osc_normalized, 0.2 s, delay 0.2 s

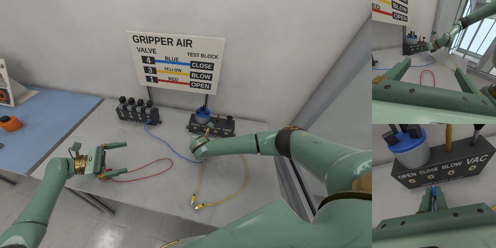R 515 -296 53, 66 -46 -60, -57 -82 0, 12. L 472 84 149, -9 -99 -7, -100 9 0, 110. Base. Camera 100 -29 654, 64 -25 -72, -37 -93 0

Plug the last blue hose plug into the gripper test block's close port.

[0.000, 0.000, 0.000, 0.000, 0.000, 0.000, 0.99, 0.000, 0.000, 0.000, 0.000, 0.000, 0.000, -1.00, 0.000, 0.000, 0.000]
